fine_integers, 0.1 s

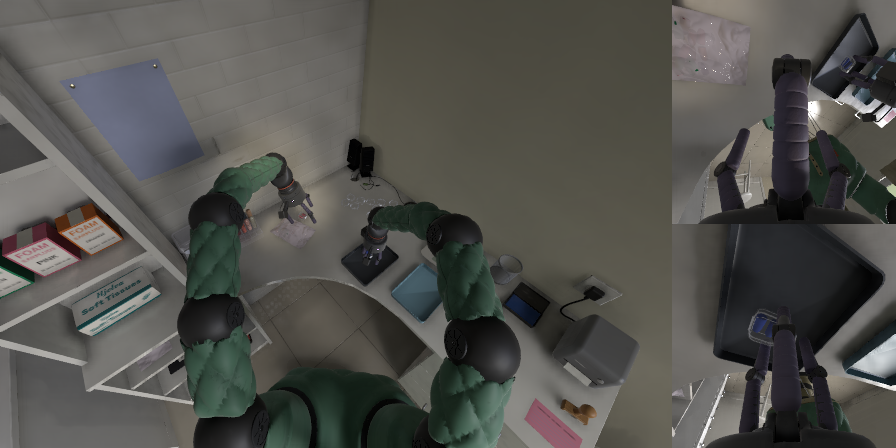R 599 -84 40, -1 0 -100, 23 -97 0, 45. L 665 178 182, -7 -36 -93, 32 -89 32, 102. Camera 53 8 925, 62 6 -78, 9 -100 0
59895,-8420,3963,-31166,-3691,80,4476,66472,17788,18199,27519,4419,-1829,10183

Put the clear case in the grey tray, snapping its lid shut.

60061,-8353,3910,-31165,-3698,63,3954,66506,17775,18172,27516,4426,-1828,10184
